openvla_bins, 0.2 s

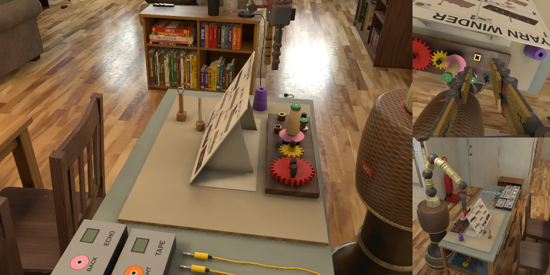R 209 -239 1240, 0 84 54, -11 -53 84, 32. Base. Camera 751, 0 -85 -53

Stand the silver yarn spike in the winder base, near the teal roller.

92 113 127 128 128 128 62 128 128 128
